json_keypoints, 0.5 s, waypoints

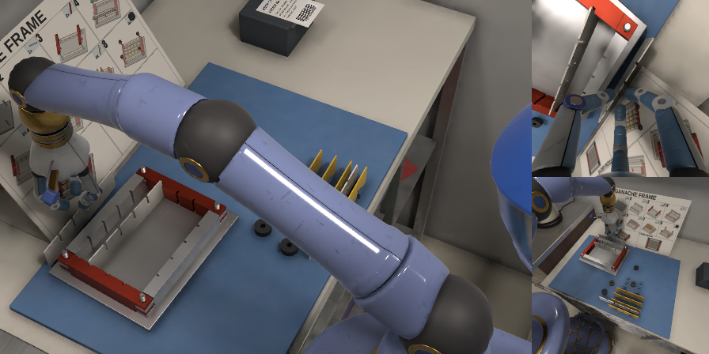R 671 -38 886, -1 0 -100, 100 1 -1, 18, tips 0 -17 146, 15 8 147, -15 8 147. Base. Camera 6 505 1912, 31 -55 -78, -88 -48 -2
{"arm": {"points": [672.0, -38.3, 1005.9, 652.4, -38.0, 886.1, 690.0, -37.5, 885.8], "thumb": [0.0, -16.9, 146.3], "index": [14.6, 8.2, 146.9], "middle": [-14.6, 8.1, 146.6]}, "base": [0.0, 0.0, 0.000]}

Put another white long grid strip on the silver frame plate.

{"arm": {"points": [671.9, -37.2, 977.1, 652.7, -37.9, 857.1, 690.1, -37.4, 857.0], "thumb": [0.0, -15.9, 146.2], "index": [13.1, 7.1, 146.9], "middle": [-13.1, 7.5, 146.6]}}
